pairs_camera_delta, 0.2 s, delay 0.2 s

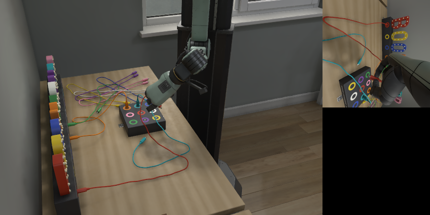R -22 -19 1277, -23 24 94, -77 54 -32, 0, tips 23 42 128, 27 67 131, 8 54 75, -13 52 67. Base. Camera 840, -1 -85 -53

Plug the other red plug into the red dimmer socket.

position x=-40 y=-28 z=+46 rotation rx=+6.7 ry=+2.2 rz=+16.1 thumb thumb_x=+4 thumb_y=+18 thumb_z=-10 index index_x=+1 index_y=-16 index_z=-10 middle middle_x=+0 middle_y=+0 middle_z=+0 ring ring_x=+0 ring_y=+0 ring_z=+0 | base forward=+0 left=+0 turn_left=+0.0
